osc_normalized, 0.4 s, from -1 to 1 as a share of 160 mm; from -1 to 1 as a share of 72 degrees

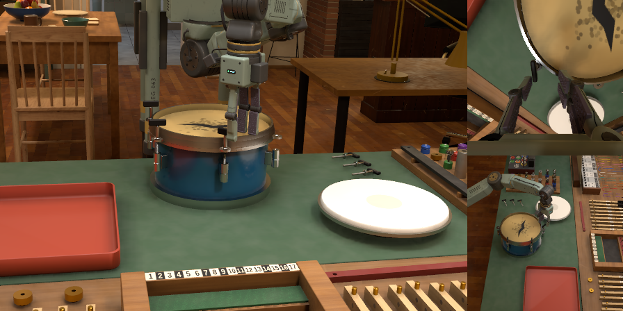R 838 -35 181, 0 0 -100, -73 68 0, 48. Base. Camera 2029 -320 554, -92 21 -33, 21 98 4

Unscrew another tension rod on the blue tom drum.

[-0.135, 0.109, -0.002, 0.000, 0.003, -0.073, 0.20, 0.000, 0.000, 0.000]
